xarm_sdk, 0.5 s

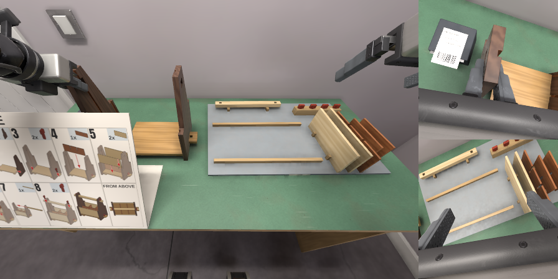R 391 -311 322, 61 -10 -79, -18 -98 -1, 110. L 495 351 243, 67 6 -74, 8 -100 -1, 15. Base. Head 0 49. Camera 118 0 459, 66 0 -75, 0 -100 0
right.set_servo_cartesian([391.5, -310.7, 321.7, -179.4, -38.0, -10.5])
right.set_gripper_position(850)
left.set_servo_cartesian([494.6, 350.6, 242.9, -179.5, -42.0, 4.0])
left.set_gripper_position(115)
base.move(0.0, 0.0, 0.0)
head.move(0.0, 48.8)

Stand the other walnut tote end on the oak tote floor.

right.set_servo_cartesian([391.6, -310.9, 321.5, -179.4, -38.0, -10.5])
left.set_servo_cartesian([497.5, 346.6, 242.9, -180.0, -42.0, 2.6])
left.set_gripper_position(3)
base.move(-0.1, 0.0, 0.0)
